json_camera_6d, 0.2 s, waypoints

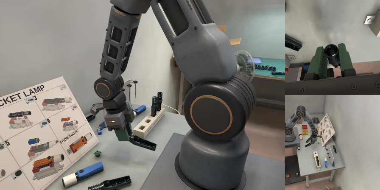R -60 137 656, 22 89 40, 25 -45 85, 24. Base. Camera 490, 0 -92 -40
{"arm": {"position": [-0.060, 0.137, 0.656], "rotation": [-0.941, 0.087, 0.326, 0.255, -0.453, 0.854], "gripper": 0.024}, "base": [0.000, 0.000, 0.000]}

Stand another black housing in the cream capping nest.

{"arm": {"position": [-0.050, 0.116, 0.671], "rotation": [-0.958, -0.045, 0.284, 0.267, -0.511, 0.817], "gripper": 0.020}, "base": [0.000, 0.000, 0.000]}
